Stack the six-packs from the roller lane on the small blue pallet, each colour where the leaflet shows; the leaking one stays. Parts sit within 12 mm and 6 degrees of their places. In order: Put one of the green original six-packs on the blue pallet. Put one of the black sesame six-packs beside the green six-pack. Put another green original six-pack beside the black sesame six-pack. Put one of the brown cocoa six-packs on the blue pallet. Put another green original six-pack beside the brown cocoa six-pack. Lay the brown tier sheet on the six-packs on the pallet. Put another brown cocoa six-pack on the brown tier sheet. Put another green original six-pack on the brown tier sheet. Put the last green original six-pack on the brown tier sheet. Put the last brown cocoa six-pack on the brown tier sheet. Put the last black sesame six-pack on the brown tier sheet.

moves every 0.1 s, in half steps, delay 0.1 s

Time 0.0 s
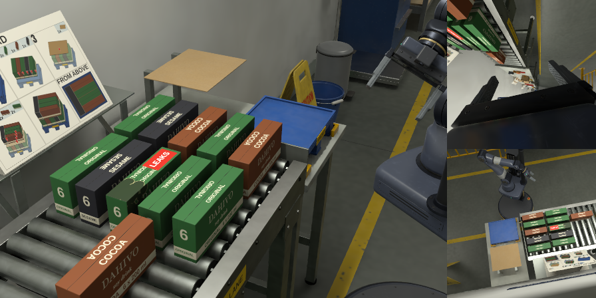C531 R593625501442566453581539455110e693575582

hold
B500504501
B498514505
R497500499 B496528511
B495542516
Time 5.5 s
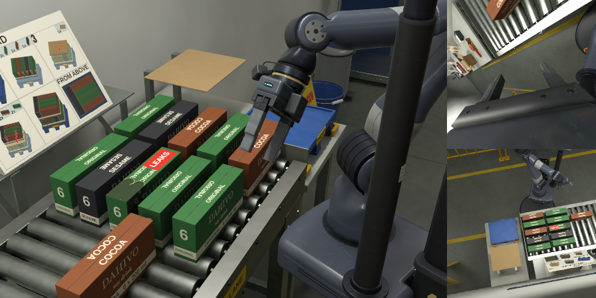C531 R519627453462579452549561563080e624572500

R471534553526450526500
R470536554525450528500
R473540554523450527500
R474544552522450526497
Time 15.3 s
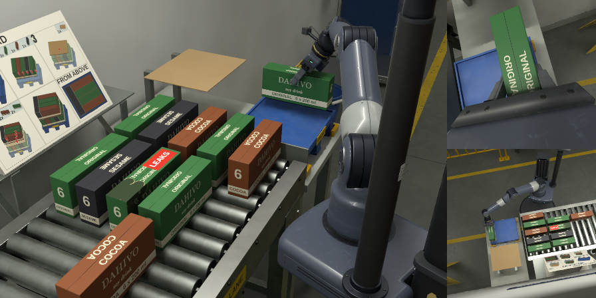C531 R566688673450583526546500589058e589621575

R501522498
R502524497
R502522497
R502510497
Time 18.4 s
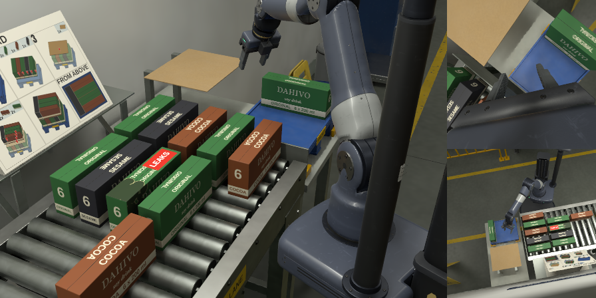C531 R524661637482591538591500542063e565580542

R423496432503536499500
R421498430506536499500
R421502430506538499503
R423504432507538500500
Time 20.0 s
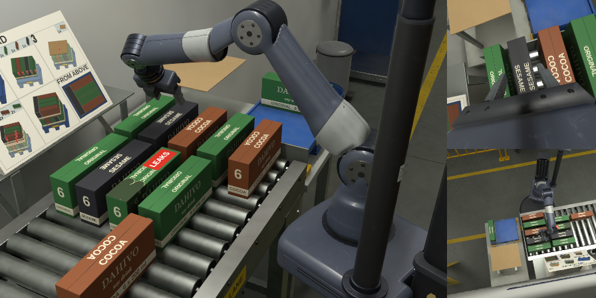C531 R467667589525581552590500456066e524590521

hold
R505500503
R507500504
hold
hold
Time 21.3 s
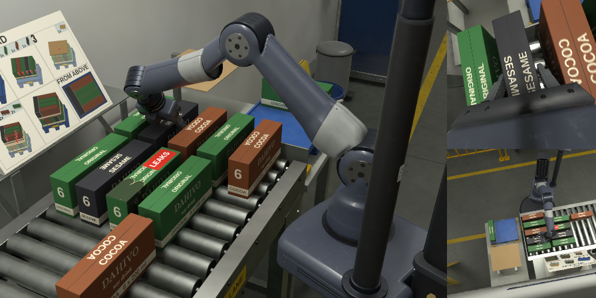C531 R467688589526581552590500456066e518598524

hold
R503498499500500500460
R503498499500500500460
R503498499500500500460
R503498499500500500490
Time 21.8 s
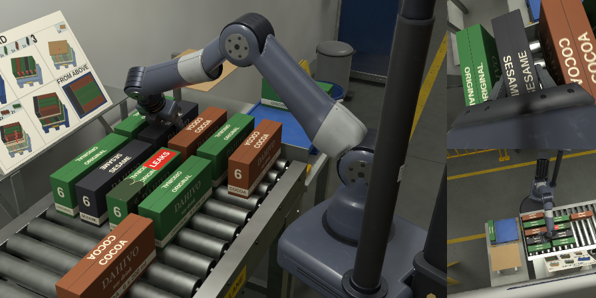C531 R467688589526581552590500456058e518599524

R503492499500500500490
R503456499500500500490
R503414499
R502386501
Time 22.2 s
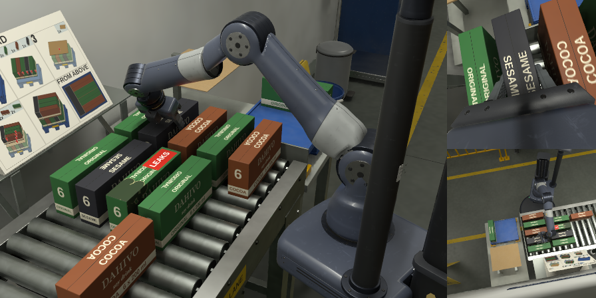C531 R467684589526582552590499456058e519598524

R501382498
R501386498
R500394500
R503436499
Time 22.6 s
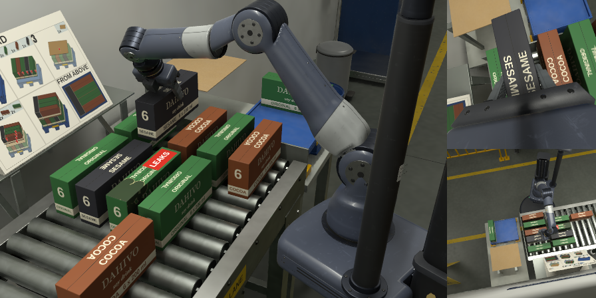C531 R467660589526582552590500456058e524590521

R503474499
R503492499502500501500
hold
hold
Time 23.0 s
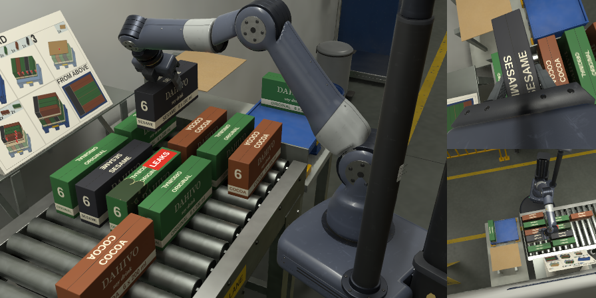C531 R467656589525582552590500456058e526588520

R539492525501484498500
R575492553502468497500
R594488565503464495500
R589490562502466494500
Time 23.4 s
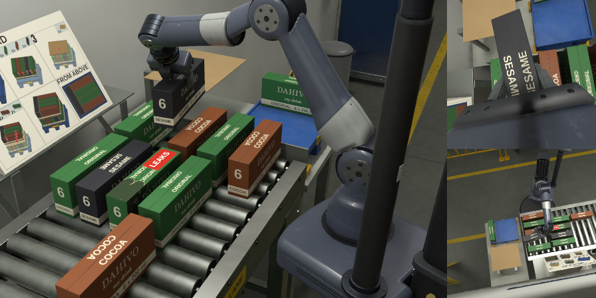C531 R477656597518581556596500470058e533583520

R589490562502464494500
R588490559503464495500
R590490560503464495500
R588490559502466494500
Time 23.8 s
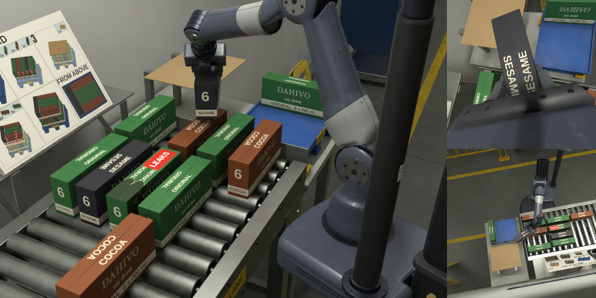C531 R494656609506580560600497495058e548575521

R588490559502466494500
R587490558503466495500
R587490558503466495500
R586492555503466495500
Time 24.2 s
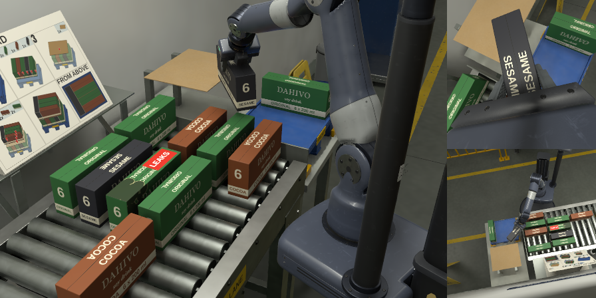C531 R515656625489579560596493526058e560571524

R581498554503466495500
R580504553503464495500
R574514547503464495500
R572524544503466495500
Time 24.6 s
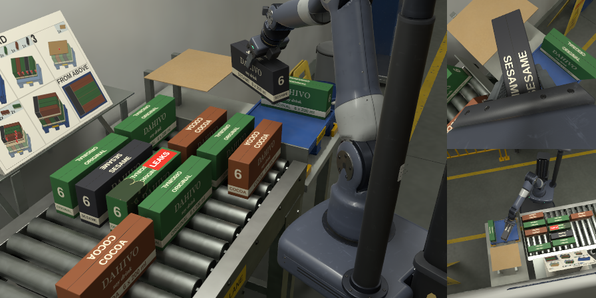C531 R530657636476579557587491549058e569573530

R565536539503466495500
R560544536503464495500
R557554534504464493500
R552562531504464493500
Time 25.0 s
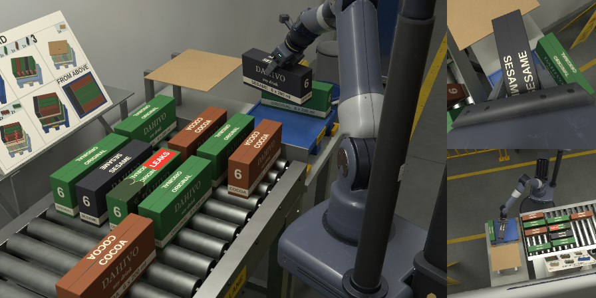C531 R546668647462579548566487574058e576579542

R544568524502466494500
R538568519500470496500
R522540510501482498500
R509508501
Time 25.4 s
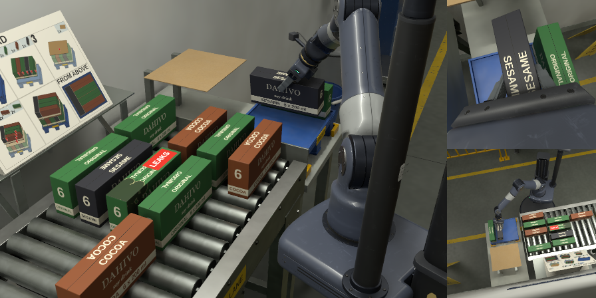C531 R555685652454580538546484587058e582591556

hold
hold
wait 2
R500490496
R499488494
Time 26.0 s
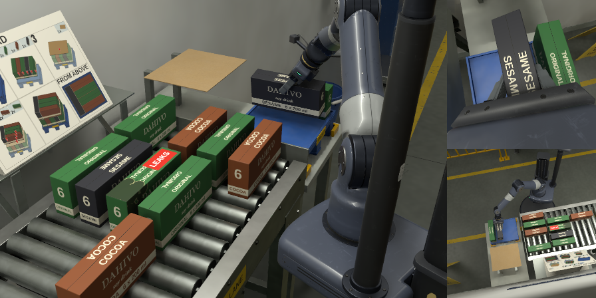C531 R555685653454580538545484588058e583592558

R499488494
hold
R500492496
hold
R504496500
R512508510504500500500
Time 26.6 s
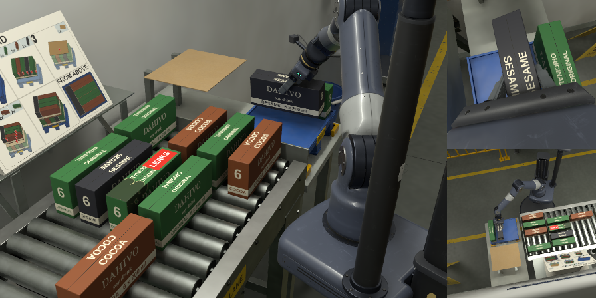C531 R555685652454580538546484588058e582592558

R515522517
R514528516
R510528511
R507526507
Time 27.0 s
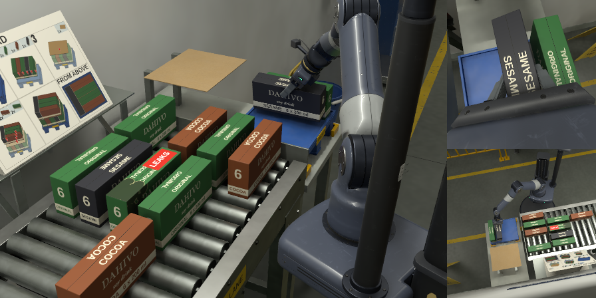C531 R557691656454580539545483588058e583597562

R506520502
R504506498
hold
hold
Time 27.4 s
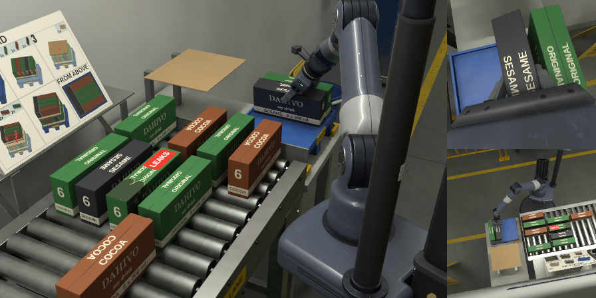C531 R558696657454580539546483587058e584600564

R499506497500500500510
R499506497500500500505
hold
hold
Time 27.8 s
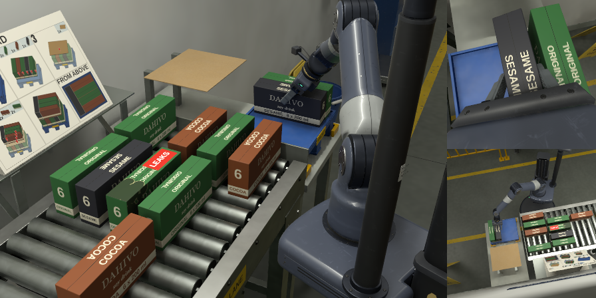C531 R558696657454580539546483587063e584601564

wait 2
R500476496
R500450496
R499432497
R497430493
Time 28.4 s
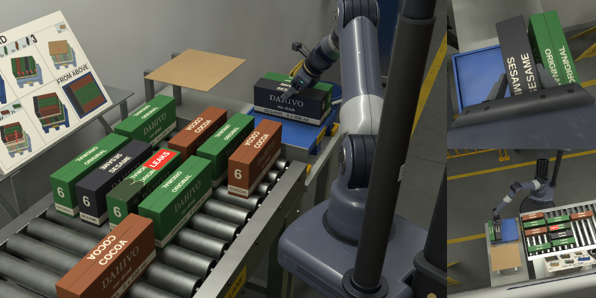C531 R558691657454580540546483587063e584598563

R492422483500496500500
R483420468500490500503
R468432442498482499500
R455444419496476500500
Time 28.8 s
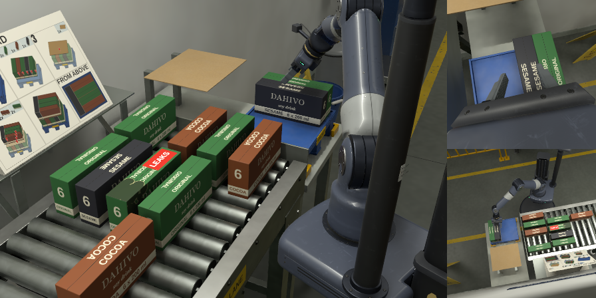C531 R556675654453580538543483589066e583590556

R448456407496472500500
R445458403497470498504
R445466403497470498500
R446472399496470500500
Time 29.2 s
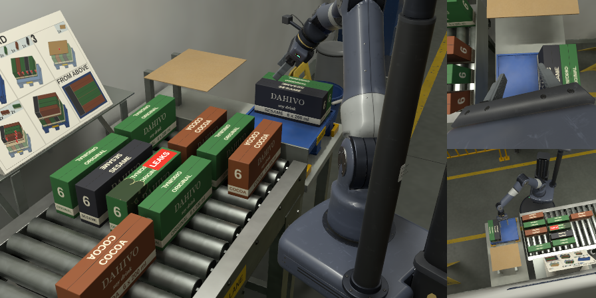C531 R545664635447581526524485596070e580579544

R446480399496468500500
R444486398496468500500
R443492397494468498500
R445494396495468497503
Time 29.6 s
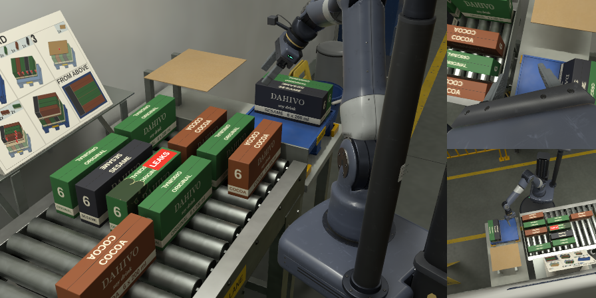C531 R533659613444582512501487599070e577572532

R447498397497468498500
R447500397496468500500
R446502399496468500500
R448504400497468498500
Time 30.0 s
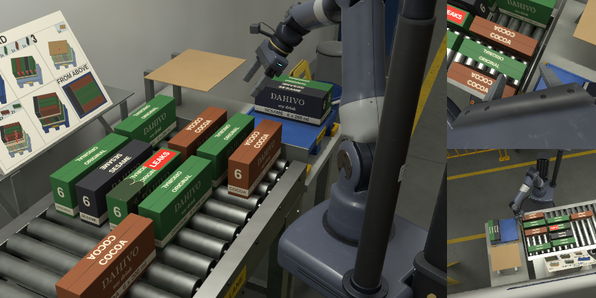C531 R521659591444583496477490597073e573568522

R447506397497468498500
R449506398497468498500
R449508401495468497500
R449508401494468498500
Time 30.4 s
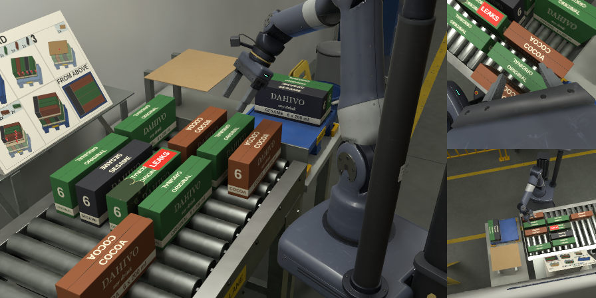C531 R509660568449584481455492589073e570566515

R448508400496470500500
R449510401497470498500
R451510402497468498500
R451510402496470500500
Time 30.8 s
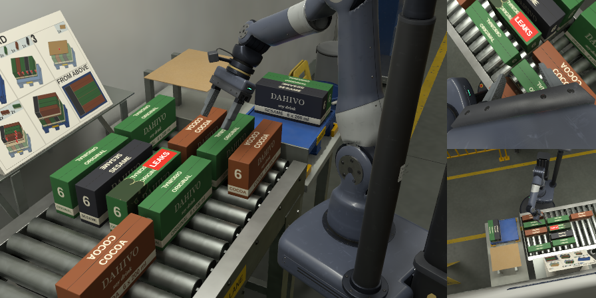C531 R497662546457584467435496576073e566566511

R449510401496470500500
R449512401496468500500
R452512405496470500500
R454508409497472498500
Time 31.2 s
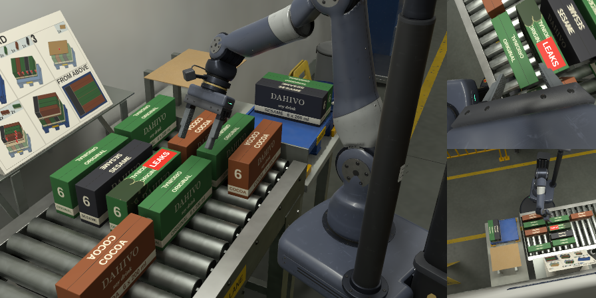C531 R486665524467584456419499558073e559567508

R472504447498482499500
R490502482
hold
hold
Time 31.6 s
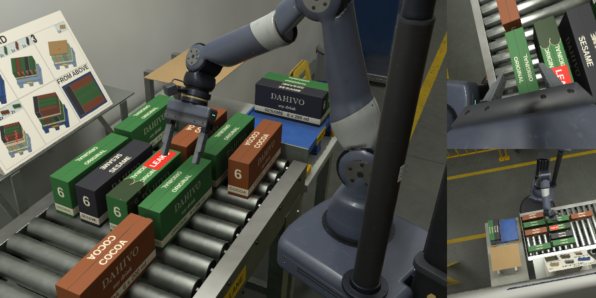C531 R479667512475583451411500546073e554568506

hold
hold
R503500502
R504500505
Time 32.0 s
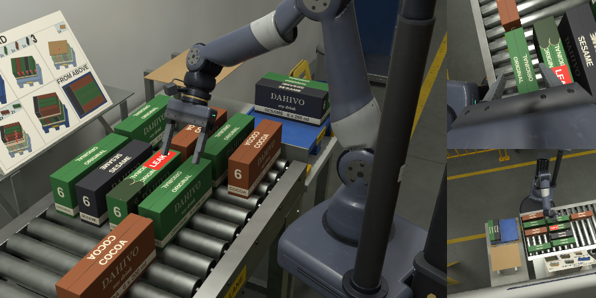C531 R479667512475583451411500546073e554568506

hold
hold
hold
R498532489
R491566480
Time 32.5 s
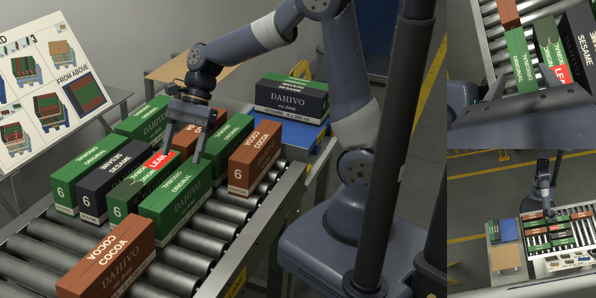C531 R479667512475583451411500546073e554568507

R487582475
R490580475
R494558484
R499534494
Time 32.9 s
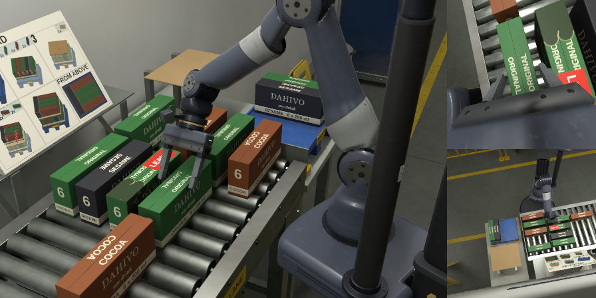C531 R477683507475583451411501546073e544573510

R503514499
hold
hold
R502498501500500500460
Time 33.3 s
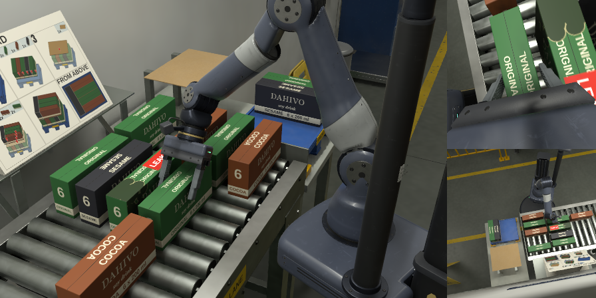C531 R476688507475583451411500546073e541575511

R502500501500500500460
R502500501500500500460
R503498499500500500460
R502498501500500500490
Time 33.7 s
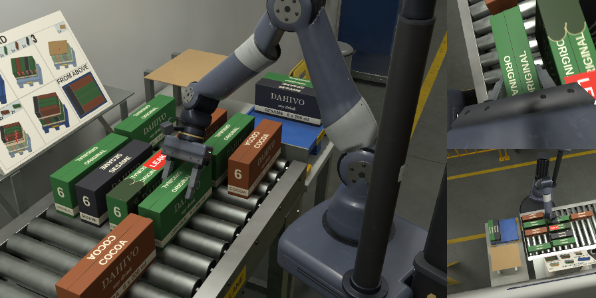C531 R477688507475583451411501546058e541575511

R502498501500500500490
R502490501500500500490
R502456501
R502414501
R502392501
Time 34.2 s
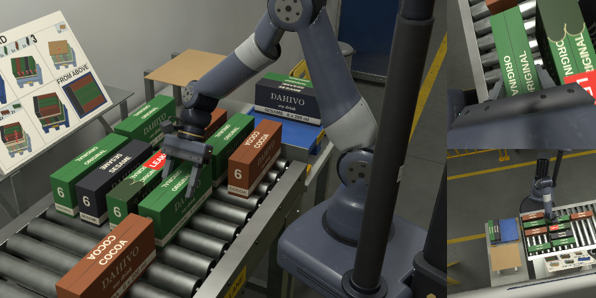C531 R476686507475584451411501546058e543574510

R503384502
R503388502
R502398501
R502434501
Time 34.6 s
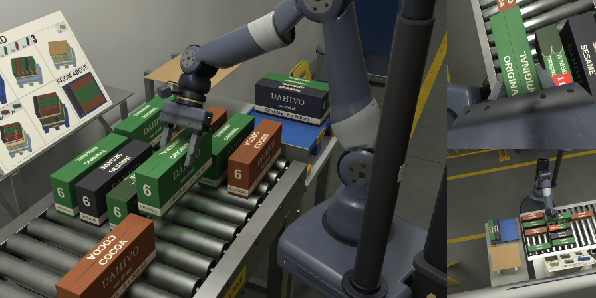C531 R477666507476584451411501546058e555567504

hold
R502492501
hold
hold
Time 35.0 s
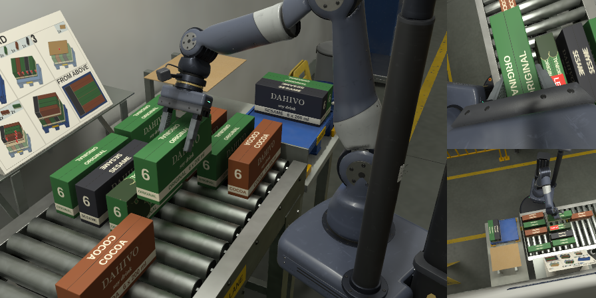C531 R476656507475583451411501546058e558566502

hold
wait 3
R525490542501516503500
R546490584501530503500
R557492600503534502500
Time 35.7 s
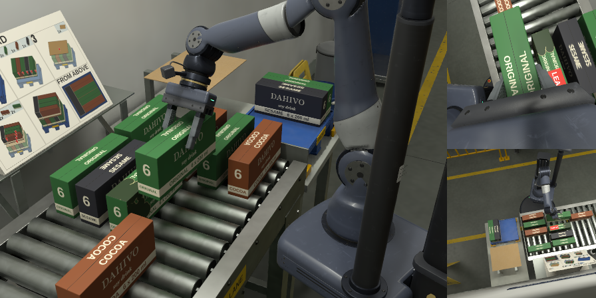C531 R478656510472583452414500550058e560565502

R557494600504534500500
R555492599504534500500
R555494599503534502500
R555494599503534502500
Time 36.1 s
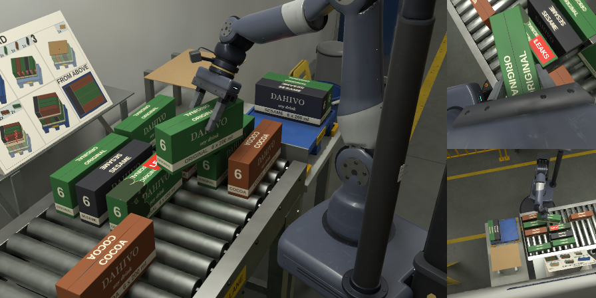C531 R491655535459584465432497573058e568564503

R555494599504534500500
R556494602504534500500
R557494600503534502500
R556492598503534502500
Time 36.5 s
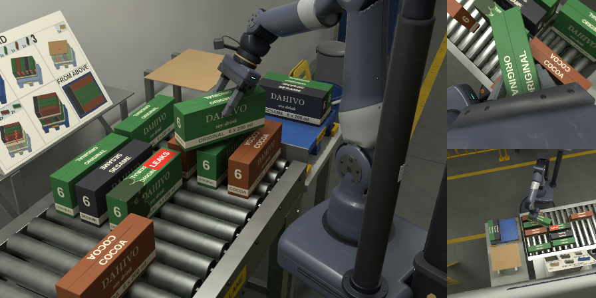C531 R503656556451585479453495588058e571564506

R559492602506536502500
R557492600506534502500
R557492600504534500500
R555492599504534500500
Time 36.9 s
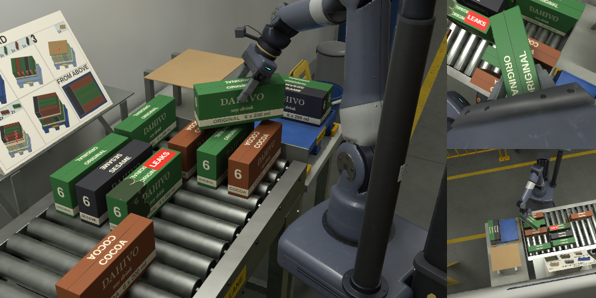C531 R513656576447585494475491596058e574565511

R558492599505534503500
R559492602505534503500
R558492599504534500500
R558492599506534502500
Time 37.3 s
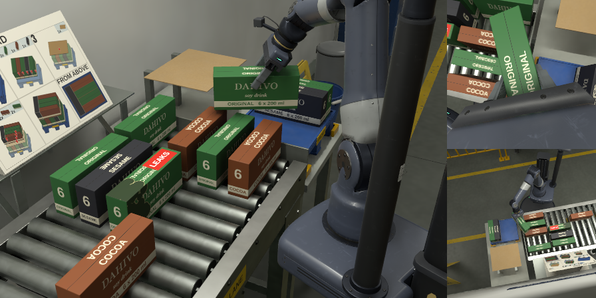C531 R527656601447584512504488599058e575567519

R559496597506534502500
R555508592506532502500
R551524587504528500500
R546542577503524502500
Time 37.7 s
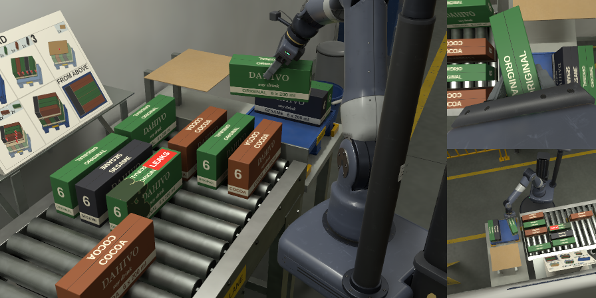C531 R539658622452583527528485595058e577571529

R540558564503520502500
R534570550503516502500
R528574542503512499500
R525574535503510499500
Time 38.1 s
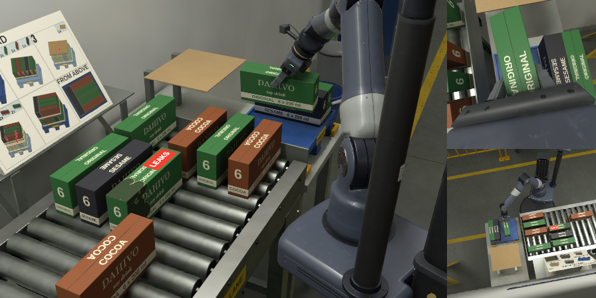C531 R547674635455582535541485590058e579578542

R521570530503508499500
R517564522
R511552516
R508538510
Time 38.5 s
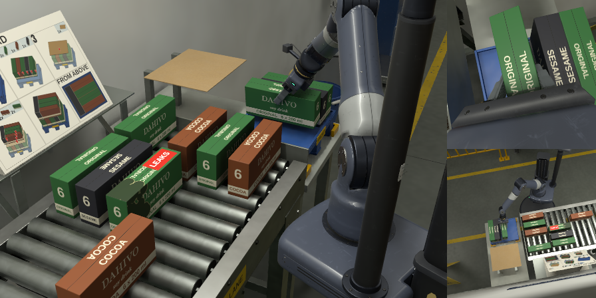C531 R551691642457582538545484588058e579587553

R507524504
R503510499
hold
R500496496
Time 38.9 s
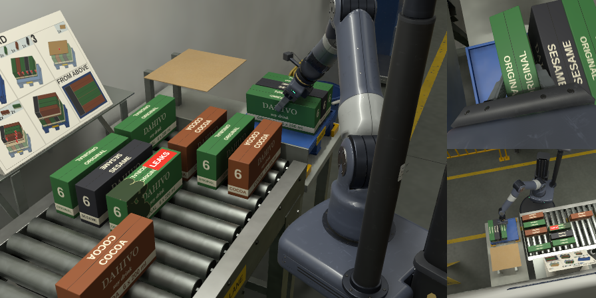C531 R552696644457582538546483587057e580592557

hold
R499502497502500501510
R499502497502500501505
hold
hold
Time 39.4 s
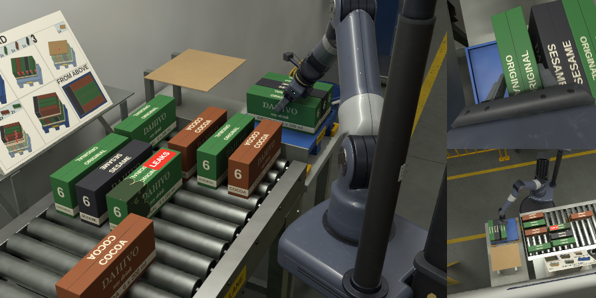C531 R552696644457582538546483587063e580592558

hold
hold
R500476496
R502450497498500499500
R502434497
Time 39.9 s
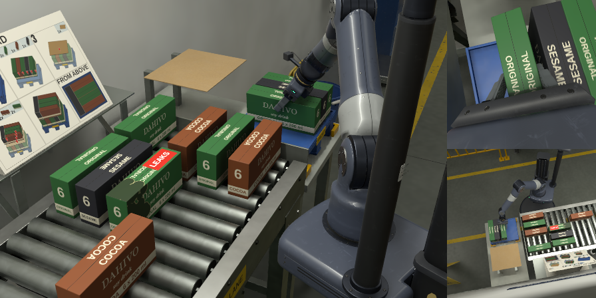C531 R552695644457582538546483587063e580591557

R499432494
R491426480500494500500
R481426459500490500503
R465444432497486501500
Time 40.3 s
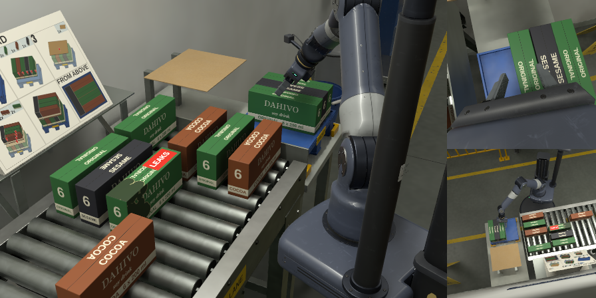C531 R551680642457582537544483588063e580584550

R452464412496480500500
R445474401496476500500
R445476401497476501500
R446478399497476501500
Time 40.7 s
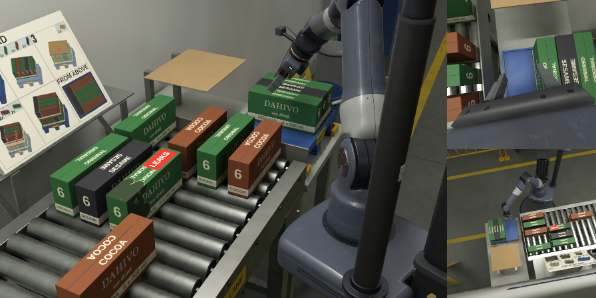C531 R543671628453583531534485593066e577575537

R446478399497476498503
R446478399497474498500
R447478402497476501500
R448478400497476501500
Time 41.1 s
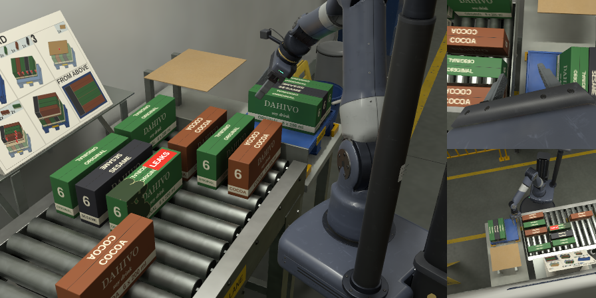C531 R529665603449584519514486598069e575569523

R448480400496476500500
R447482402496476500500
R448484400496476500503
R448488400496476500500
